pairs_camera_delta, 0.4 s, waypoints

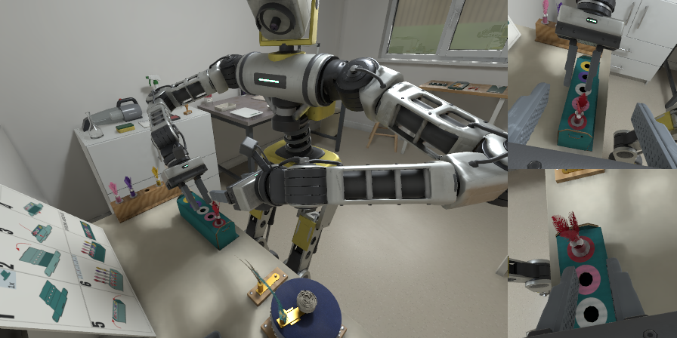R -144 94 643, 50 87 -5, -72 38 -59, 28. L -50 39 522, -62 6 79, 71 -38 59, 80. Base. Camera 1294, -4 -86 -50

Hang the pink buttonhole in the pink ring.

R: position x=-159 y=-40 z=+26 rotation rx=+0.0 ry=+0.9 rz=+0.5 | L: position x=+0 y=+0 z=+0 | base forward=+0 left=+0 turn_left=+0.0
